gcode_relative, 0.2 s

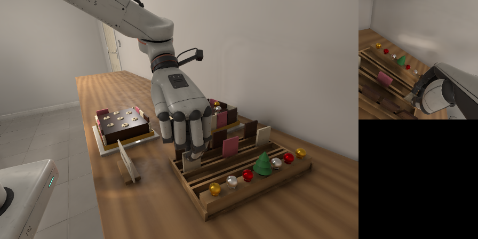R 569 -74 881, 0 0 -100, 7 -100 0, 3, tips 21 53 177, 34 77 179, 9 78 178, -14 57 94, -30 55 84. Camera 438 -406 1121, 27 87 -41, 94 -33 -6

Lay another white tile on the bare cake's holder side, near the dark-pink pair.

G91 G1 X0.0 Y0.0 Z0.0 A0.0 B0.0 C0.0 S0.0
M100 (thumb) 0.0 2.2 -1.5
M100 (index) 0.1 1.9 -0.6
M100 (middle) 0.0 2.7 -0.8
M100 (ring) 0.0 -0.1 -1.2
M100 (little) 0.7 1.0 -1.0
